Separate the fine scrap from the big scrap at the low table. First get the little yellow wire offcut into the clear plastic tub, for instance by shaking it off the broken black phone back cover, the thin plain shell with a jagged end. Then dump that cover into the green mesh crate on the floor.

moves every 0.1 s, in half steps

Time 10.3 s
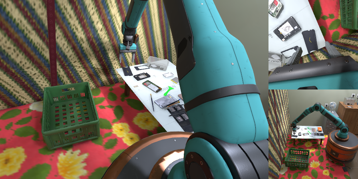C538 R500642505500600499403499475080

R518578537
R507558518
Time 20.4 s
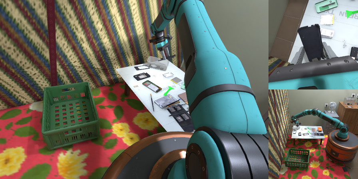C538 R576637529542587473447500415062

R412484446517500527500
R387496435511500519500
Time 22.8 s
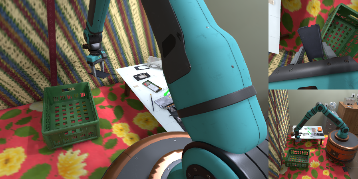C538 R455640458509599495447501415062

R363518423504500508500
R367528426504500508500
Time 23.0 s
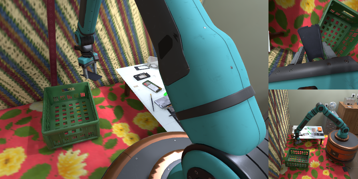C538 R444641452507600497447501415062

R371544426504500508500
R377562430504500510500
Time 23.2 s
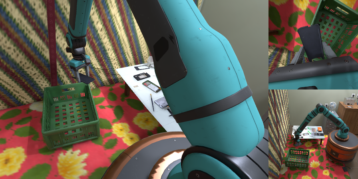C538 R434643446505600498447501415062

R391584437504500508500
R404606447504500508500
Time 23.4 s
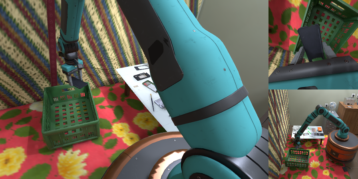C538 R425649441503600499447500415062

R426626458
R445642469
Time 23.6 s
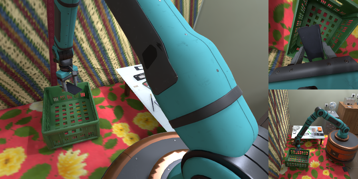C538 R418657437501600500447500415062

R467650480
R480656489
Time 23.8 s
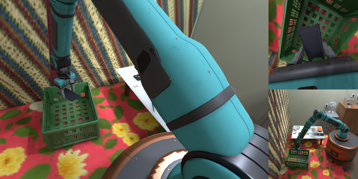C538 R414669435501600500447500415062

R492658494
R496658500
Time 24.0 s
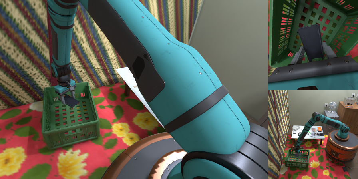C538 R413678435501600500447500415062

R500658500502500502500
R500656502
